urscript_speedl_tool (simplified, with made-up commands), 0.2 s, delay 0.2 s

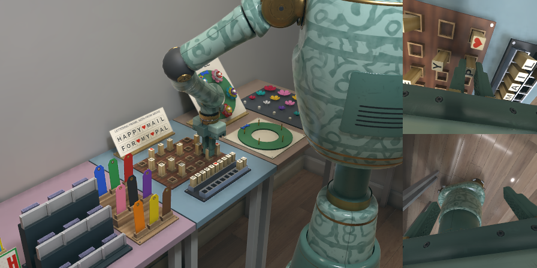R 634 838 1532, 0 100 0, 99 0 -10, 110. L 34 887 1470, 0 100 0, 75 0 -66, 15. Base. Camera 924, 0 49 87, 100 -1 0

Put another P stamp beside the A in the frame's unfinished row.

right: speedl(in_tool([0.000, 0.000, 0.000, 0.00, 0.00, 0.00]), a=5)
right: rq_move(0)
left: speedl(in_tool([0.000, 0.003, -0.069, 0.00, 0.00, 0.00]), a=5)
left: rq_move(255)
set_base([0.000, 0.000, 0.00])
